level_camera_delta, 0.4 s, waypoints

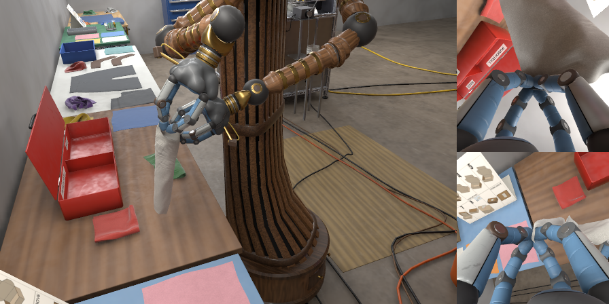R -161 367 755, -54 79 -28, 58 60 55, 3, tips 0 -12 175, 12 0 174, 1 11 174, -10 0 173. L -179 468 915, -89 32 -32, 35 3 -94, 3, tips 0 12 175, 12 1 174, -1 -11 174, -12 -1 175. Base. Camera 1599, -2 51 86, 100 3 0

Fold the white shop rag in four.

R519522486515474508497t500506496i489500493m499490494r509501495 L506498515518491509497t500493496i489499493m501512493r512501492 B500500500
